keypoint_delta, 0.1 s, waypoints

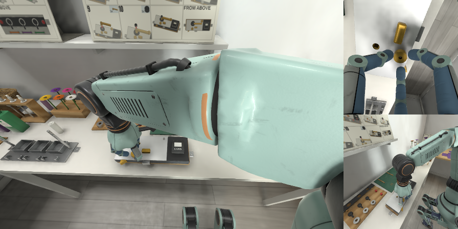R -140 390 196, 0 100 -1, -27 -1 -96, 30, tips 0 -23 146, 20 11 147, -20 12 146. Base. Head 3 45. Camera 468, 0 71 70, 100 0 0

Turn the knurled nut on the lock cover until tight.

R500500499477499499523500507t500501501i500500500m500499500 B500500500 E498501
